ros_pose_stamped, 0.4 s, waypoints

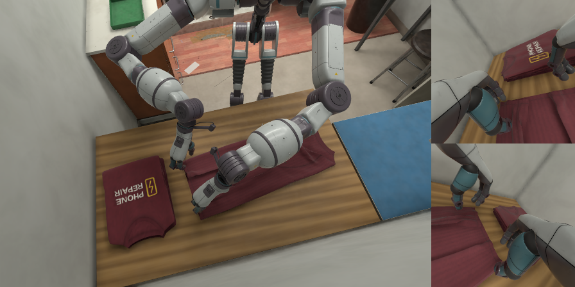R 696 -345 893, 0 1 -100, 85 -52 0, 48, tips 21 23 153, 30 92 155, 5 92 154. L 862 -245 894, -1 1 -100, -67 74 1, 49, tips 21 -24 154, 30 -93 155, 5 -93 155. Base. Camera 1017 -164 1801, -40 -6 -92, -3 100 -5
right_pose: {position: {x: 0.6958, y: -0.3451, z: 0.8932}, orientation: {x: -0.872, y: -0.489, z: -0.003, w: 0.004}}
right_gripper: {position: 0.0485}
right_thumb: {thumb_x: 0.0213, thumb_y: 0.0232, thumb_z: 0.1533}
right_index: {index_x: 0.0299, index_y: 0.0920, index_z: 0.1547}
right_middle: {middle_x: 0.0054, middle_y: 0.0921, middle_z: 0.1544}
left_pose: {position: {x: 0.8621, y: -0.2452, z: 0.8941}, orientation: {x: 0.361, y: -0.933, z: -0.005, w: 0.002}}
left_gripper: {position: 0.0485}
left_thumb: {thumb_x: 0.0212, thumb_y: -0.0239, thumb_z: 0.1536}
left_index: {index_x: 0.0300, index_y: -0.0928, index_z: 0.1548}
left_middle: {middle_x: 0.0055, middle_y: -0.0928, middle_z: 0.1545}
base: {forward: 0.0000, left: 0.0000, turn_left: 0.000}

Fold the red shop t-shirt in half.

right_pose: {position: {x: 0.7035, y: -0.3280, z: 0.8432}, orientation: {x: -0.922, y: -0.388, z: -0.001, w: 0.001}}
right_gripper: {position: 0.0478}
right_thumb: {thumb_x: 0.0214, thumb_y: 0.0240, thumb_z: 0.1533}
right_index: {index_x: 0.0299, index_y: 0.0924, index_z: 0.1547}
right_middle: {middle_x: 0.0054, middle_y: 0.0925, middle_z: 0.1544}
left_pose: {position: {x: 0.8883, y: -0.2560, z: 0.8417}, orientation: {x: 0.250, y: -0.968, z: -0.004, w: 0.003}}
left_gripper: {position: 0.0478}
left_thumb: {thumb_x: 0.0211, thumb_y: -0.0240, thumb_z: 0.1536}
left_index: {index_x: 0.0300, index_y: -0.0918, index_z: 0.1548}
left_middle: {middle_x: 0.0055, middle_y: -0.0925, middle_z: 0.1545}
base: {forward: -0.0001, left: -0.0003, turn_left: 0.000}
